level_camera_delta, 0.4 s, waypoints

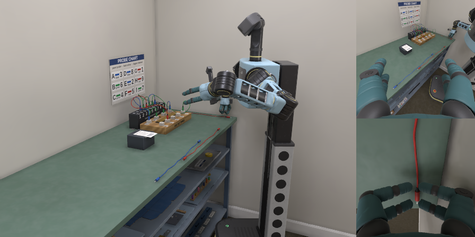R 344 664 2343, 0 100 -1, 44 1 90, 9, tips 19 -12 108, 19 12 108, -19 13 108, -19 -13 108. L 92 292 1299, -31 41 86, 94 0 33, 112, tips 19 66 131, 19 -66 131, -19 -66 131, -19 66 131. Base. Camera 685, 0 28 96, 100 0 0

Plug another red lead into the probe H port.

R500531500502500501498t500502500i500500501m500500501r500500501 L501500499500500500500t500500500 B500499500
